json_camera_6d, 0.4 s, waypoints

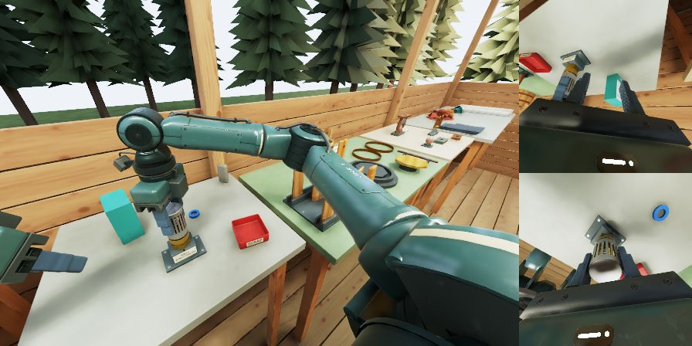R -194 107 402, 0 87 50, 6 -49 87, 45. L -298 132 257, 0 52 85, -100 0 0, 53. Base. Camera 1204, 0 -87 -50
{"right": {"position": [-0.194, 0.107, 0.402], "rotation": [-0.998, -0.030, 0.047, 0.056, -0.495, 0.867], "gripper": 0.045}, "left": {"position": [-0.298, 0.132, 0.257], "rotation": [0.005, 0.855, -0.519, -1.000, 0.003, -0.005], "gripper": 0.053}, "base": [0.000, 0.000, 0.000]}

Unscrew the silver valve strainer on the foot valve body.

{"right": {"position": [-0.194, 0.105, 0.401], "rotation": [-0.999, -0.023, 0.035, 0.041, -0.495, 0.868], "gripper": 0.036}, "left": {"position": [-0.297, 0.132, 0.256], "rotation": [0.005, 0.855, -0.519, -1.000, 0.003, -0.005], "gripper": 0.053}, "base": [0.000, 0.000, 0.000]}
